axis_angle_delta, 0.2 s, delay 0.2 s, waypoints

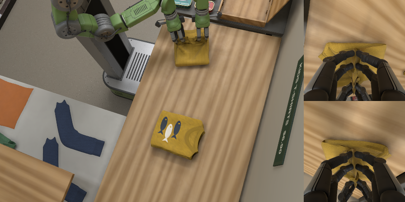R 419 -18 856, 29 -21 -93, -30 91 -29, 1, tips 19 -10 144, 18 7 143, -18 9 144, -18 -9 144. L 524 21 858, 10 -28 -95, 33 -90 30, 0, tips 18 10 144, 18 -6 143, -18 -8 144, -18 10 145. Base. Camera 709 -664 2052, -25 23 -94, 93 33 -17

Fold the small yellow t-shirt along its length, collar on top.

right position: -0.5 1.1 -1.4; rotation: 0.94 -0.24 0.26 0.2; gripper: 0.0; thumb: 0.0 2.5 -1.5; index: 0.0 -3.4 -2.3; middle: 0.0 -3.5 -2.4; ring: 0.0 3.6 -2.4
left position: -0.3 1.0 -1.5; rotation: -0.94 -0.33 -0.01 0.5; gripper: 0.0; thumb: 0.0 -2.4 -1.5; index: 0.0 3.3 -2.3; middle: 0.0 3.4 -2.3; ring: 0.0 -3.6 -2.4
base: 0.0 -0.1 0.0
